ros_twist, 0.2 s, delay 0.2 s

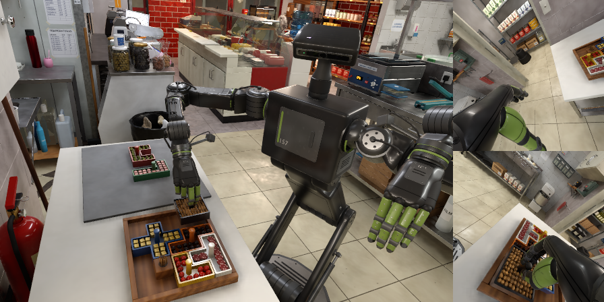R 415 -150 100, 1 4 -100, 43 90 4, 5, tips 14 34 124, 24 53 125, 6 54 126, -10 43 56, -22 42 51. L 344 362 304, 0 0 -100, -100 0 0, 96, tips 15 12 123, 21 -106 124, 4 -106 125, -13 -107 122, -28 -104 102. Base. Camera 909 440 684, -65 -60 -46, -70 71 7

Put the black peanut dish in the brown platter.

right_twist: {linear: {x: -0.001, y: 0.001, z: -0.020}, angular: {x: 0.00, y: 0.01, z: -0.01}}
right_gripper: {position: 0.000}
right_thumb: {thumb_x: 0.000, thumb_y: 0.000, thumb_z: 0.000}
right_index: {index_x: 0.000, index_y: 0.000, index_z: 0.000}
right_middle: {middle_x: 0.000, middle_y: 0.000, middle_z: 0.000}
right_ring: {ring_x: 0.000, ring_y: 0.000, ring_z: 0.000}
right_little: {little_x: 0.000, little_y: 0.000, little_z: 0.000}
left_twist: {linear: {x: 0.000, y: 0.000, z: 0.000}, angular: {x: 0.00, y: 0.00, z: 0.00}}
left_gripper: {position: 0.096}
left_thumb: {thumb_x: 0.000, thumb_y: 0.000, thumb_z: 0.000}
left_index: {index_x: 0.000, index_y: 0.000, index_z: 0.000}
left_middle: {middle_x: 0.000, middle_y: 0.000, middle_z: 0.000}
left_ring: {ring_x: 0.000, ring_y: 0.000, ring_z: 0.000}
left_little: {little_x: 0.000, little_y: 0.000, little_z: 0.000}
cmd_vel: {linear: {x: 0.000, y: 0.000}, angular: {z: 0.00}}
